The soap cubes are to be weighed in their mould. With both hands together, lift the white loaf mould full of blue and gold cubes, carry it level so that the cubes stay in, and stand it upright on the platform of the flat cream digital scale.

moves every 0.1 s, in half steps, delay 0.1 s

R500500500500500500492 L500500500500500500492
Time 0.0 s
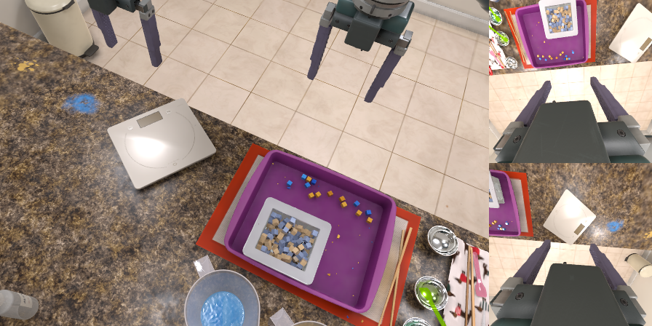C561 R461612363500600500411500545080e445559416 L544602340500600500411500545080e595564341

R510500490496500498500 L499508488498498504500
R529500475489502496483 L497520467497496512483e531498504
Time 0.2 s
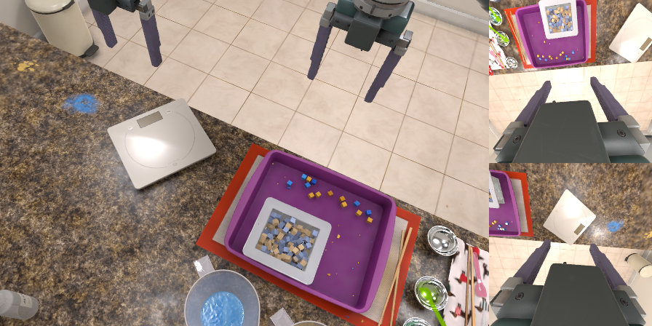C561 R462612363500600499411501545080e445559416 L544602339500600499411500545080e596564341

R552502456480504493500 L499532443496494521500e553496510
R570504437471506492475 L503538425492494529475e565498516
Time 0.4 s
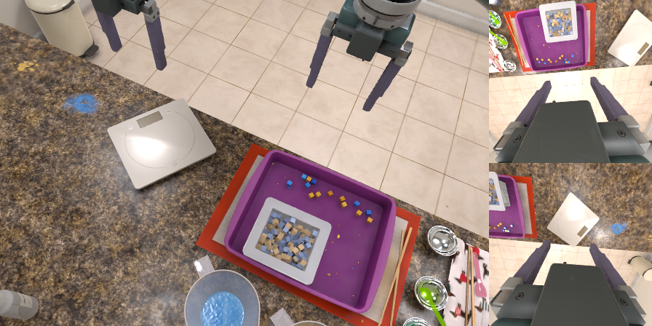C561 R466612359502600493411505546071e446560415 L544605334493600498410494543073e600564341

R580506427467506490500 L504538419490492533500
R585512426466506488484 L508538421490492533482
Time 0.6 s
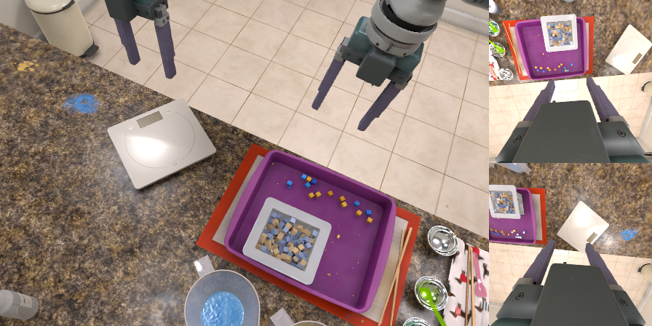C561 R474613352505598482413513547055e448561412 L545609326482598495410486541055e607564343

R582514426466506488500 L510532427490490533500
R582516426464506489492 L514530432489490536492
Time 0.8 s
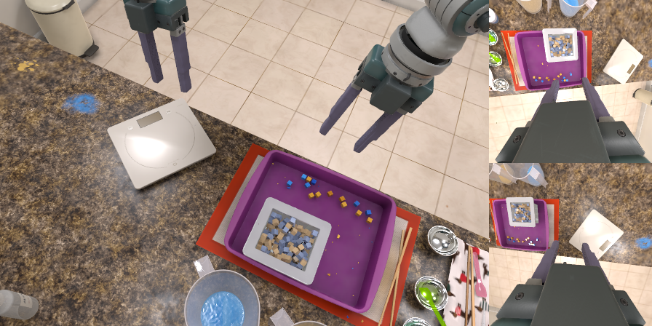C561 R483614344509595471414522547046e450563410 L545613318471595491411477539046e612566346

R581520428466506488500 L516528438488492534500
R581524428466506488500 L517528442490492533500
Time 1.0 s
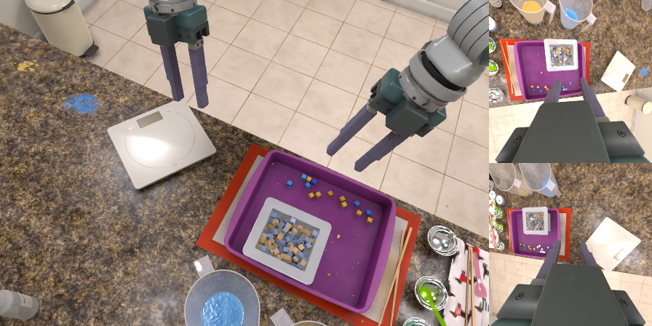C561 R491616337511591460416531545038e452566407 L547615312460591487413467537038e617568349

R577530429466508488500 L517528447491492532500
R577534429466508488500 L520532450490490533500
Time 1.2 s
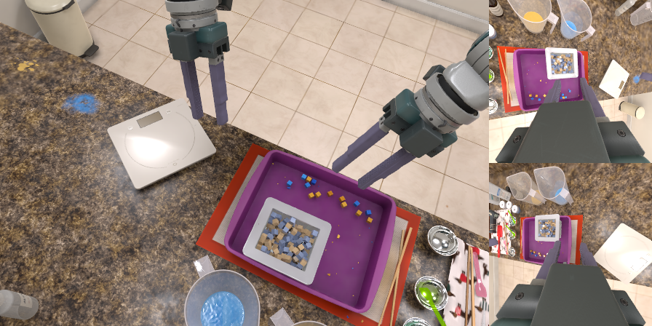C561 R499619330514585449419539544038e456570404 L549618307451586483416459536038e621570352

R575536433467506490500 L522536453490490533500
R573538435467506490500 L521538454490492530500
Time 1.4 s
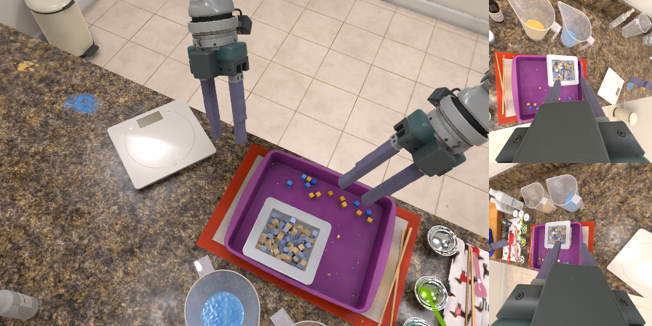C561 R506622323516579440421547541038e461575401 L551622302442579479420451535038e624571354

R562536443471504492500 L519534458492492526500
R547530457478504494500 L514528469494494519500
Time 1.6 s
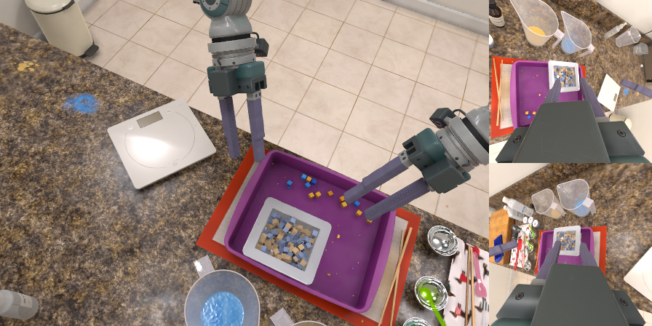C561 R513626317517572432424553537038e466580399 L553626298436573475424445534038e625573356

R526518475488502497500 L510518483497496512500
L504510492
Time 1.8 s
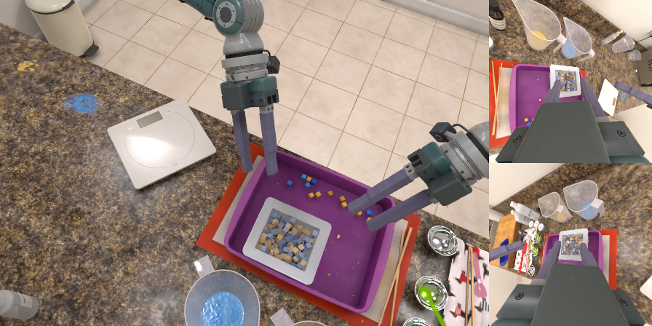C561 R517628314518568429425556535038e469583398 L554628295433569473427441534038e625575356

R500504497497500500500
hold
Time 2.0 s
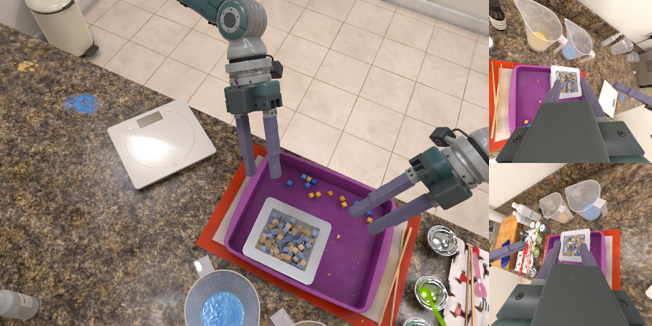C561 R517628314518567428425556534038e469583398 L554628295432568473427441534038e625575356

hold
hold
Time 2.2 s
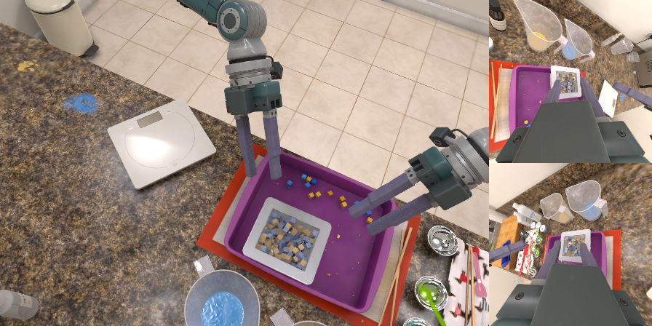C561 R517628314518567428425557534038e469584399 L554628295432569473427441534038e625575356

R498508501e500510500 L498508501e502506499
R498524501e500526500 L500524500e502520499
R500542500e502540499 L500542500e500538500
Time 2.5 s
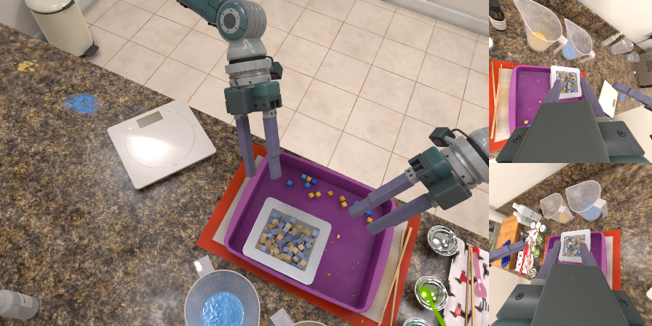C561 R517629314518567428425557534038e469586399 L554629295432569473427441534038e625577356

R500554500e503548500 L500554500e500548500
R500556500e503550500 L498556501e498550501
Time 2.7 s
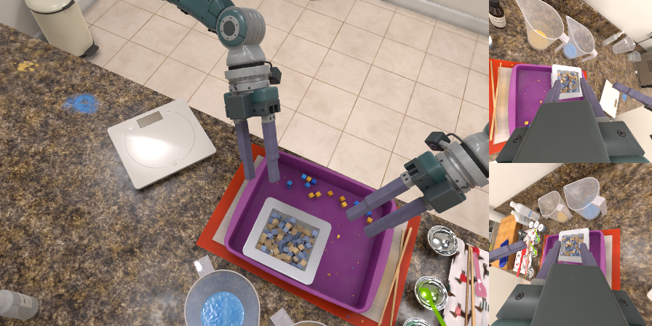C561 R517634314518567428425557534038e470591399 L554634295432569473427441534038e625581356

R500550500e503548500 L501550502e501548502
R500542500e502544499 L502542499e501544502
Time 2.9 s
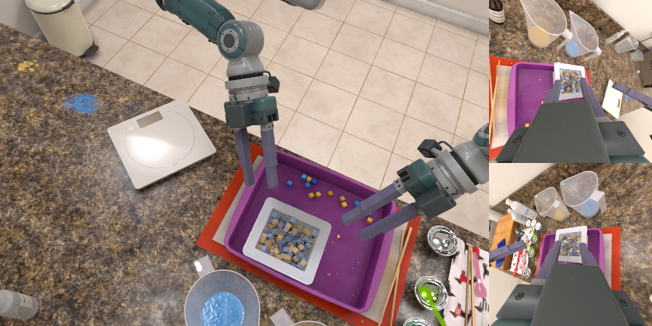C561 R517640314518567428425556534038e470596399 L554640295432569473427441534038e625586356

R500540500e500542500 L502542499e501542502
R500542500e500542500 L500542500e500542500
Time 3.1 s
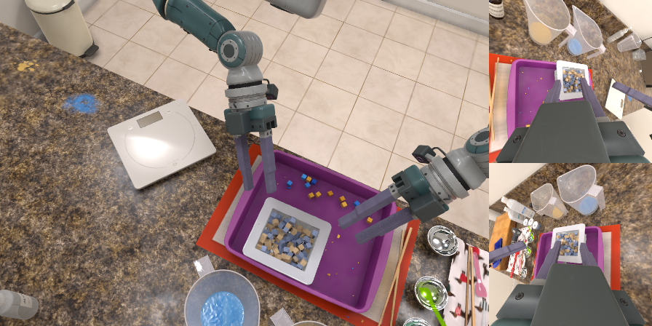C561 R517644314518567428425557534038e470600399 L554644295432569473427441534038e625591356

R500542500e502542499 L498542501e501542502
R500540500e499540498 L500538500e502540499
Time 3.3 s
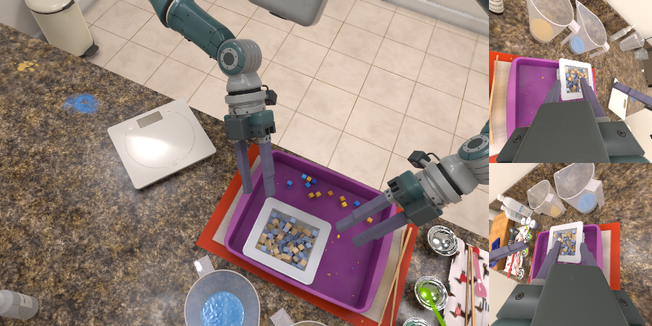C561 R517648314518567428425557534038e470604399 L554648295432569473427441534038e625595356

R500530500e498538497 L500530500e503538500
R500516500 L500516500
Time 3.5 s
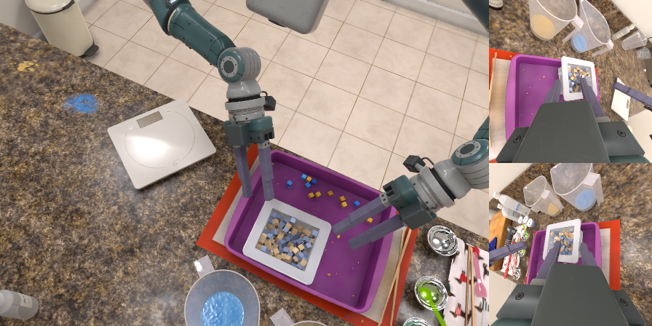C561 R517652314518567428425557534038e470608399 L554652295432569473427441534038e625599356

hold
hold
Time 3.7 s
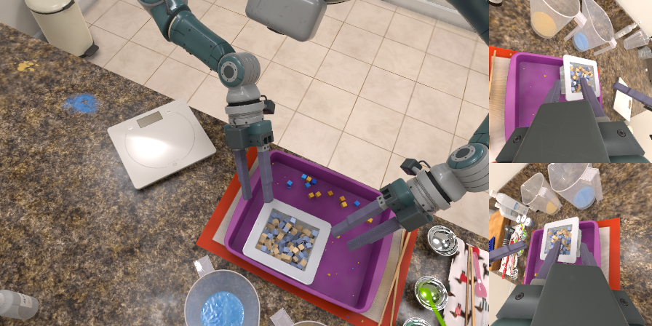C561 R517653314518567428425556534038e469609399 L554653295432569473427441534038e625600356

hold
hold
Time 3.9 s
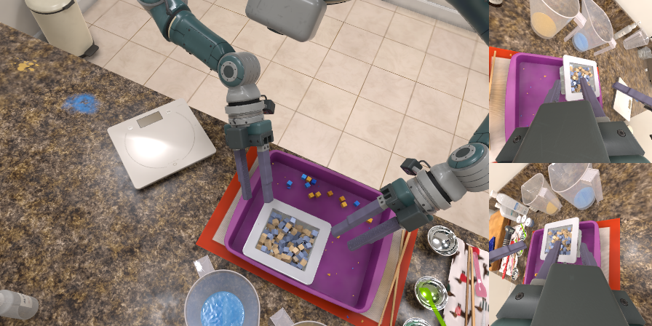C561 R517653314518567428425557534038e469609399 L554653295432569473427441534038e625600356

hold
R501518492 L489518496
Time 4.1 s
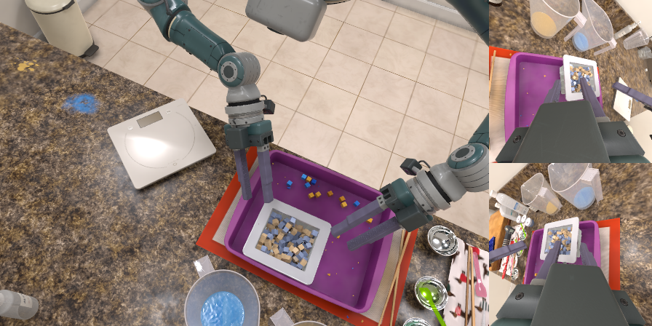C561 R517653314518567428425557534038e469609399 L554653295432569473427441534038e625600356

R503536480 L478536491
R505546471 L470548490
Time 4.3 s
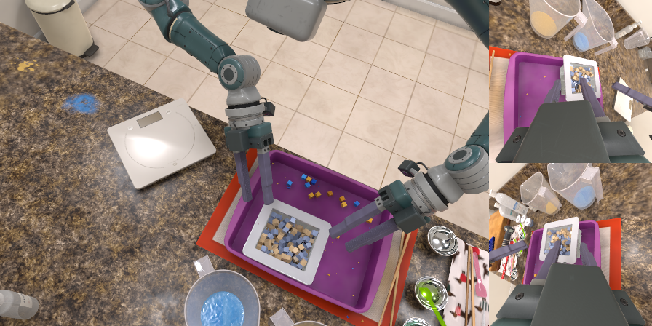C561 R517657312518567428425557534038e471610398 L552656295432569473427441534038e623602355

R507546467 L469548489
R507540467 L470542487
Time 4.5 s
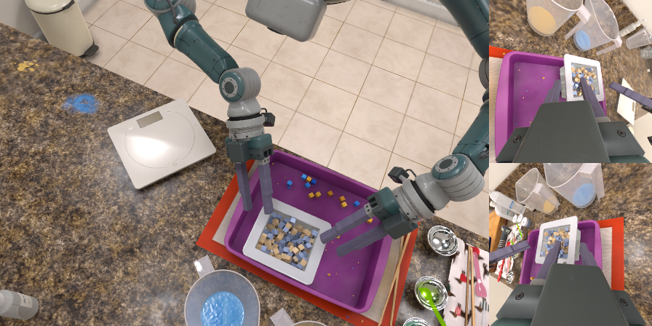C561 R518661309518567428425557534038e476611397 L549661293432569473427441534038e619605354

R507534472 L473532488
R506524478 L480524490
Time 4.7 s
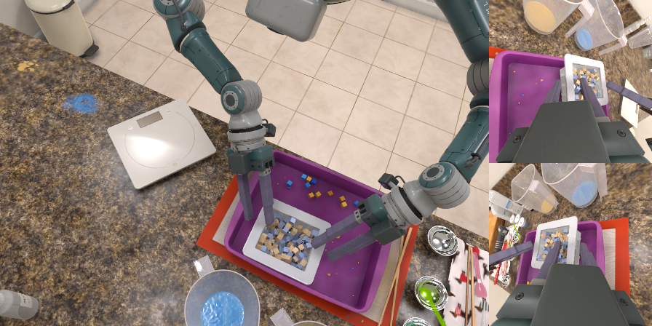C561 R519665306518567428425557534038e480612395 L546665292432569473427441534038e615608353

R504516485500502500496 L485516494499500498496
R503510490 L492510496
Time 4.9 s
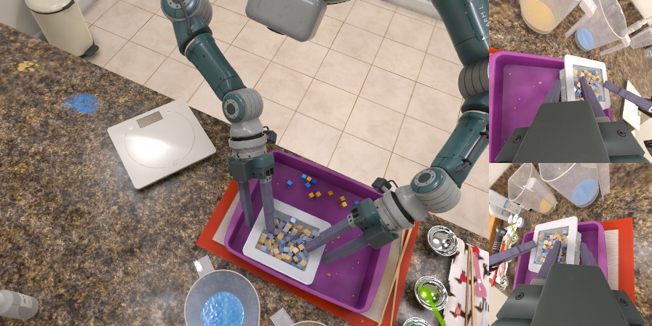C561 R519667304517567428425557535038e483612394 L544667292432569473427441534038e613609352

R501506494500500500496 L495506496500500500496
L499504498500500500496
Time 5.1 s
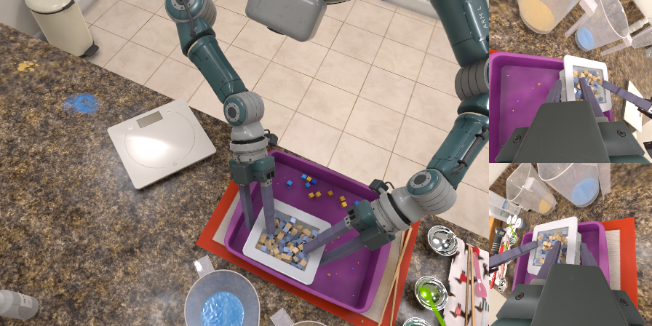C561 R519668304517567428425557535034e484612394 L544667291433569473427441534034e612609352

R499500498500500500496 L498502501500500500496
hold
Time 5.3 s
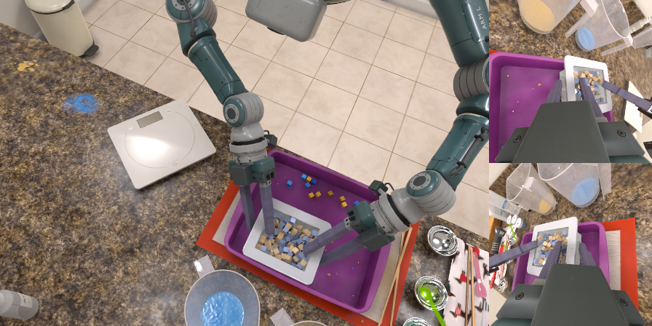C561 R519667303517567428425557535034e484612394 L543667291432569473427441534034e612609352

R500500500500500500496 L500500500500500500496
hold
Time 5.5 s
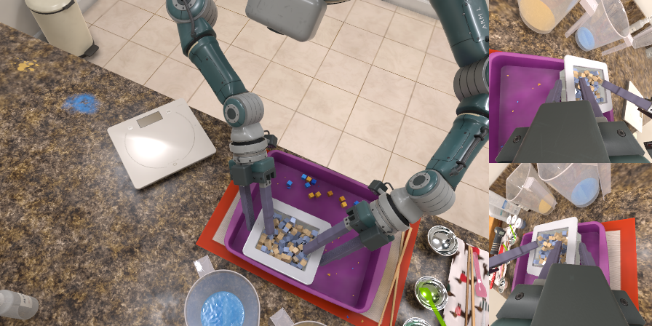C561 R519667303517567428425557535034e484612394 L543667291433569473427441534030e612609352

R500500500 L500500500500500500496
R500500500500500500496
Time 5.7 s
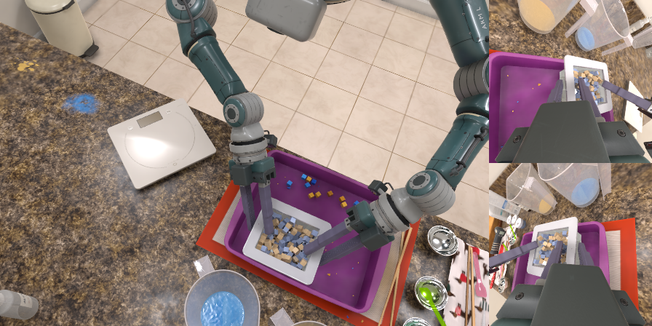C561 R519667303517567428425557535030e484612394 L543667291432569473427441534030e612609352

L500500500500500500496
R500500500500500500496
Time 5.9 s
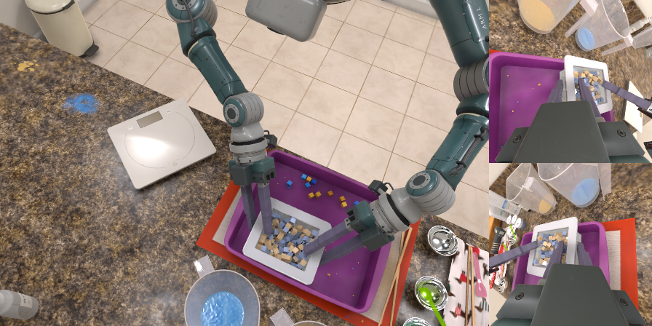C561 R519667303517567428425557535026e484612394 L543667291433569473427441534026e612609352

L500500500500500500496
R500500500500500500496
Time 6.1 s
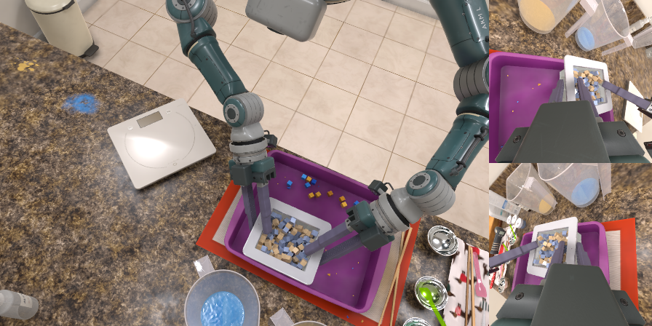C561 R519667303517567428425557535022e484612394 L543667291432569473427441534026e612609352

L500500500500500500496
R502500499500500500496
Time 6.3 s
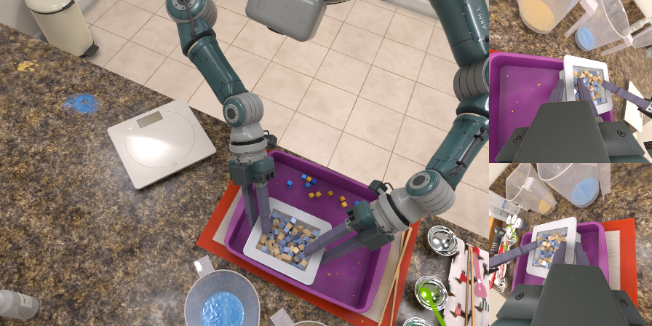C561 R519668303517567428425556535019e484612394 L543667291433569473427441534026e612609352

hold
R500500500500500500496 L500500500500500500496
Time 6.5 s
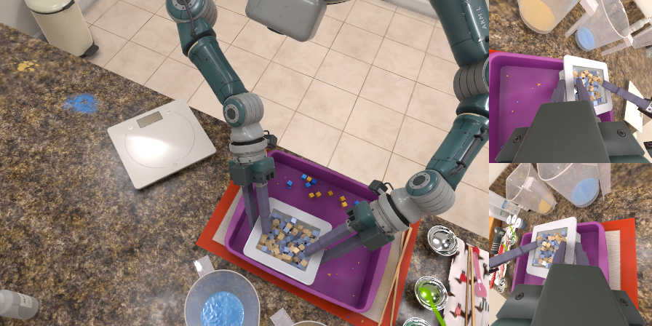C561 R519668303517567428425557535018e484612394 L543667291433569473427441534022e612609352

R500500500500500500505
L500500500500500500496
L498498501498500501496
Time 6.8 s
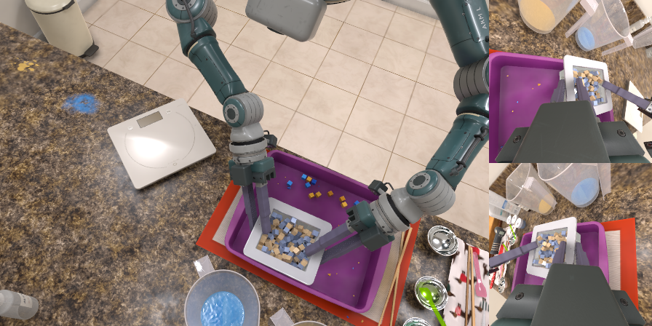C561 R519668303518567428425557535018e484612394 L544668291433569473426441534019e612609352

hold
L497498500500500500496
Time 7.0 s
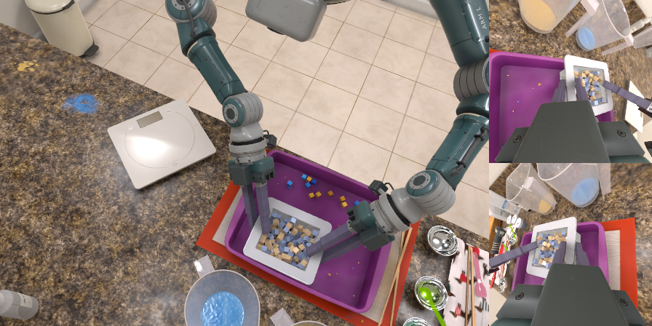C561 R519668303518567428425557534018e484612394 L544668291433569473427441534018e613610352

L497498500500500500505
hold
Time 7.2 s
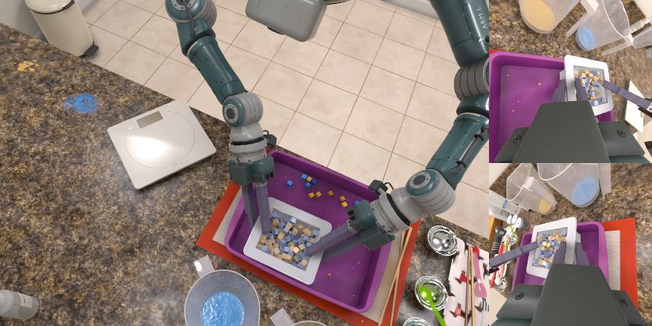C561 R519668303518567428425557534018e484612394 L544668291433569473426442534018e612609352

hold
R502484499 L497482500
R502468499 L497466500
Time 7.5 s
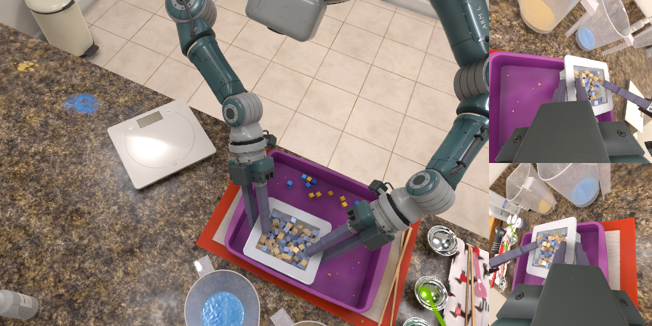C561 R519668304518567428425557534018e483612394 L544668291433569473426441534018e613609352

R502450499 L499450498
R502446499 L499444498
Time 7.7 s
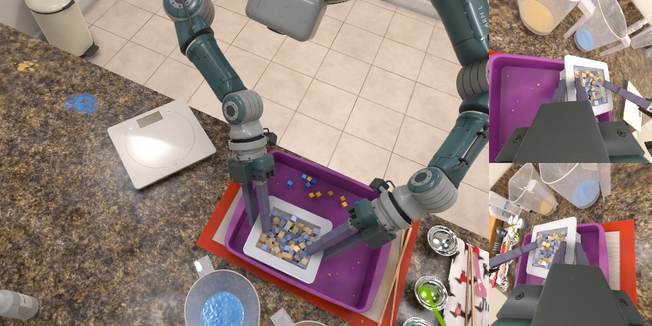C561 R519664303518567428425557534018e481610394 L544664291433569473426442534018e614607352

R502450499 L499450498
R502462499 L497462500
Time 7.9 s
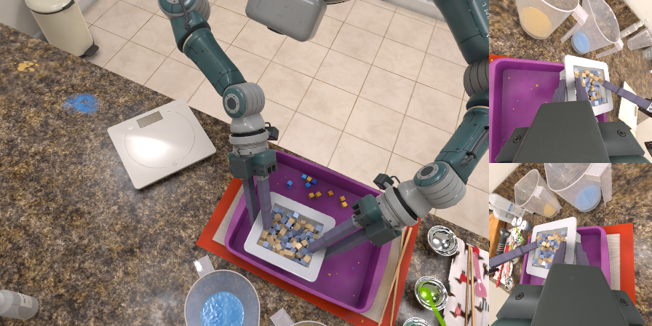C561 R519658303517567428425557535018e479608393 L544658291433569473426442534018e616605352

R503480500 L500478500
hold
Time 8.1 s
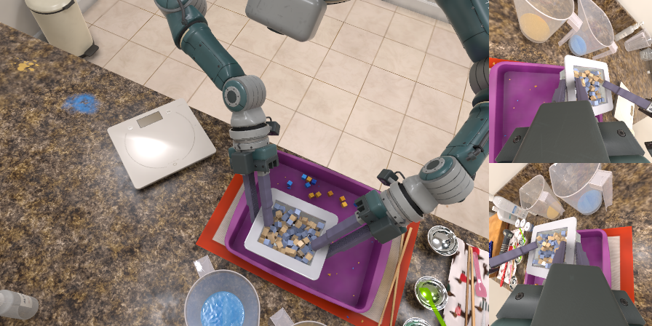C561 R519655304517567428425556535018e479606393 L544655291433569473426442534018e617604352

hold
hold
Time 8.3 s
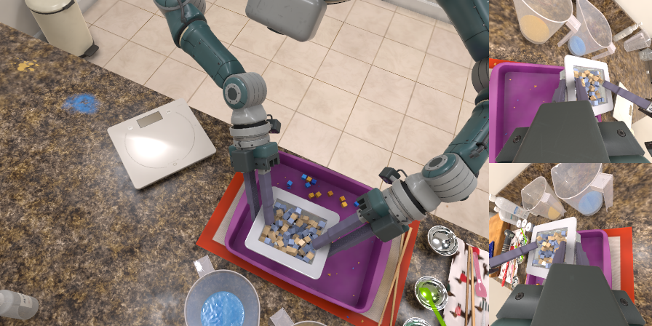C561 R519655304517567428425557535018e479606393 L544655291433569473426442534018e617603352

R486500511 L482498513
R469500526 L465498527
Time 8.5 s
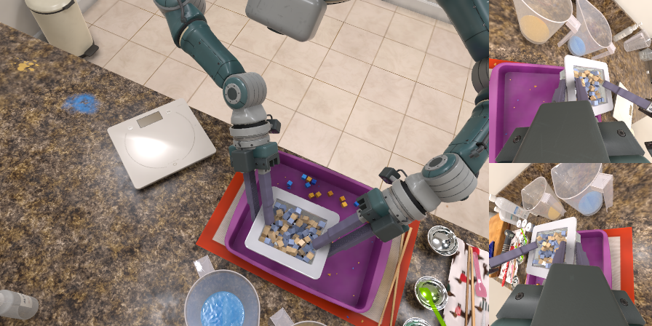C561 R518654304518567428425557535018e477607393 L543654292433569473426442534018e617603352

R451500542 L447500543
R445500549 L440498550e496496495
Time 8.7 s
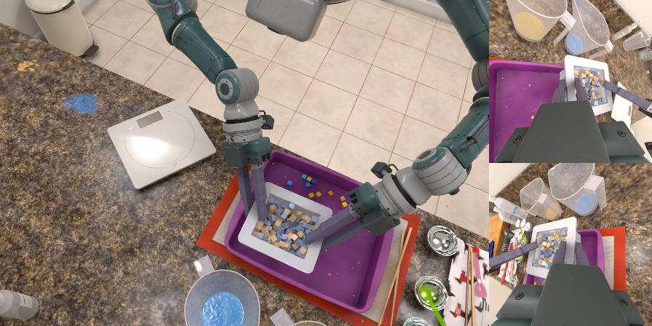C561 R513655308517567428425557534018e471607397 L538655296433569472426442534018e616604352

R439500556 L435498557
R436500558 L432498559
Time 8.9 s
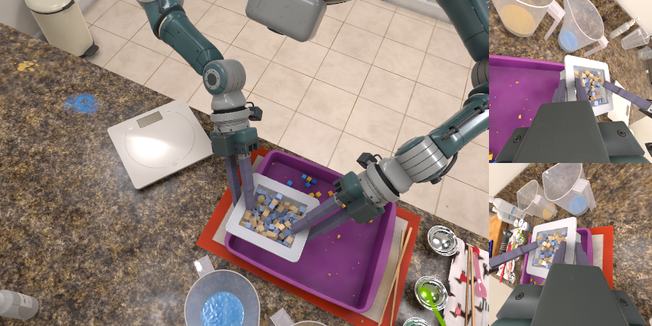C561 R507654313518567428425557534018e464608401 L532655301434569472426442534018e616603351

R435500557 L430498560502502503500
R437502555 L432498559
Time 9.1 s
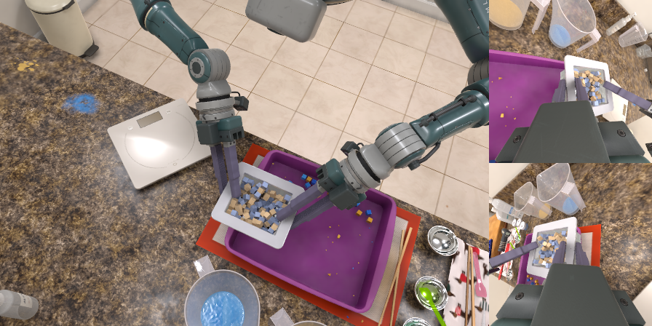C561 R500654319518567428425557534018e458607407 L525655307433569472426442534018e613605350

R437502555 L432498559
R435502557 L432498559
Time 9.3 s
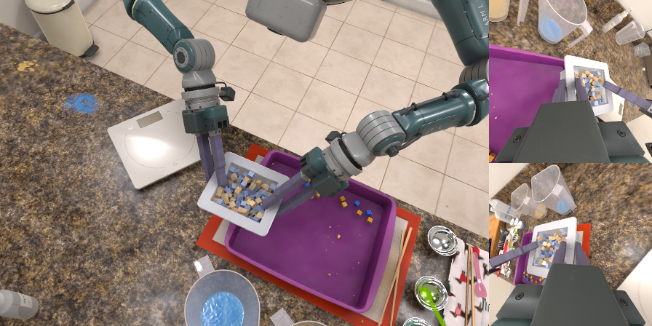C561 R494654325518567428425557534018e452606414 L519655313433569472426442534018e610607350

R435502557 L430498560
R437502555 L432498559
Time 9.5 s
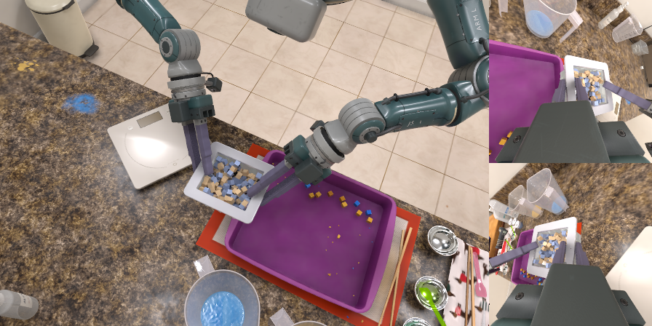C561 R487654331518567428425557534018e447605421 L512655318433569472426442534018e606610349

R438502557 L433498561
R436502558 L431498562
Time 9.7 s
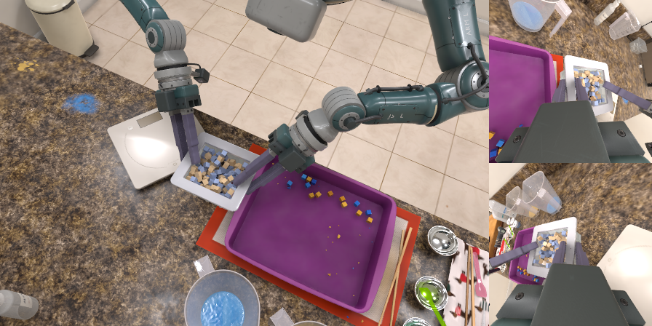C561 R481654336518567428425557534018e444603428 L505654324433569472426442534018e600613349

R435502557 L430500560e438522501
R435502557 L430500560e435518504
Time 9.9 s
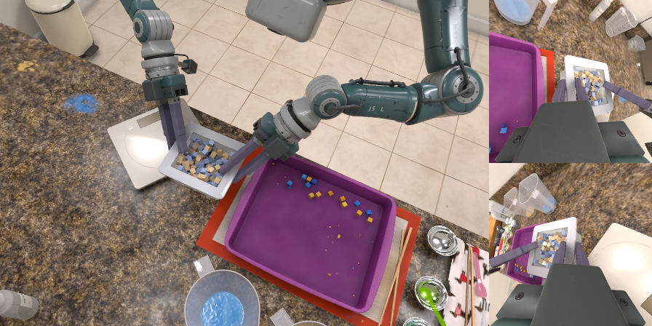C561 R474654342518567428426557534018e441600435 L499655330433569472426442534018e594616350

R437502555 L432498559
R435502557 L430498560
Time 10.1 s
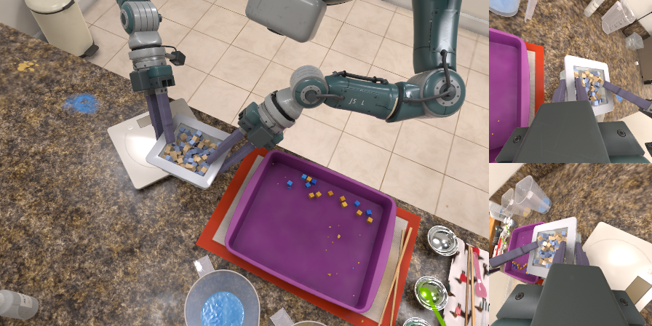C561 R467654348518567428426557534018e440597442 L492655336433569472426442534018e588617350

R435508554 L432504559
R440514553 L435510557
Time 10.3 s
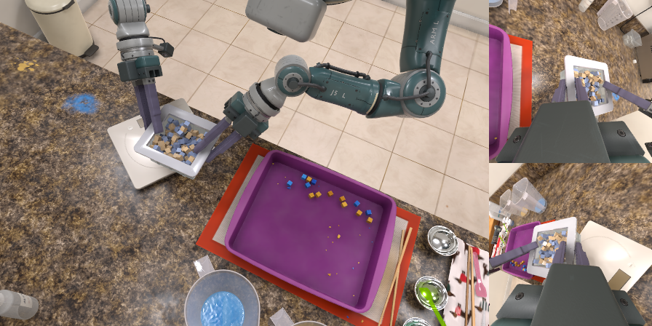C561 R461655354518567428426557534017e439594448 L485655341433569472426442534017e580620352

R448526544501500502505 L446524548501502502505
R458534534 L459532539
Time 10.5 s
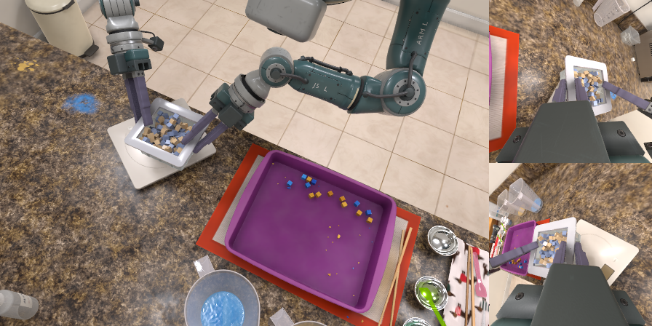C561 R456657358518567428425557534015e439593451 L479656347432568472427441534015e574622355

R471534522500502503505 L478534521500502500505
R483528510500502503505 L490528510502502499505
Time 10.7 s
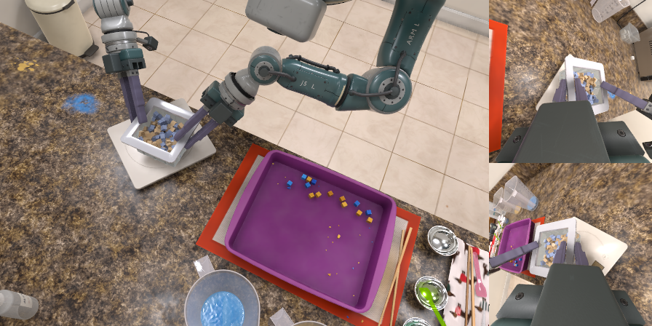C561 R453660361518567428425557534016e439593453 L477660349432568472427441534016e572623358

R492516503 L498518504
hold
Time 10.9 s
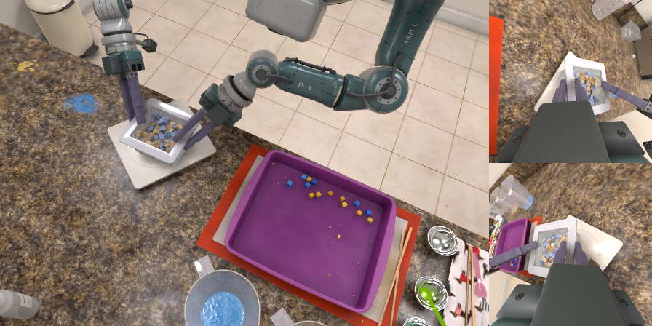C561 R452662362518567428426557535017e440593452 L476662349432568473427441534017e572624358

R497500500500500503505 L498502504502500499505
hold
